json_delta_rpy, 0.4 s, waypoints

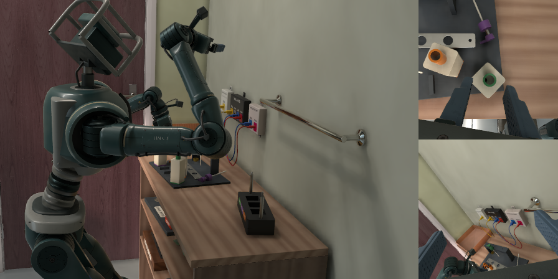R 370 -66 607, 61 79 -7, 74 -60 -31, 110. L 382 356 177, 43 -8 -90, -19 -98 0, 39. Base. Camera -46 -1569 689, 28 93 -24, 96 -27 5

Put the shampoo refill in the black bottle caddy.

{"right": {"position": {"x": 0.1, "y": 0.1, "z": 0.0}}, "left": {"position": {"x": 15.9, "y": -6.8, "z": -50.0}, "rotation": {"roll": 0.0, "pitch": 0.1, "yaw": -2.2}, "grip": 0.33}, "base": {"forward": -0.1, "left": 0.1, "turn_left": 0.0}}
